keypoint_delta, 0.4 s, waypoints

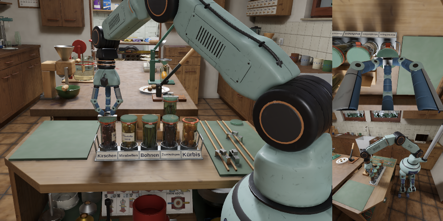R -198 307 938, 0 100 -9, -92 4 40, 12, tips 0 -19 146, 16 10 146, -3 2 144. Base. Camera 465, 1 30 95, 100 -3 0

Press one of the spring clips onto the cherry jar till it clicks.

R500512501489500505511499496t500508497i493491496m503498498 B500500500
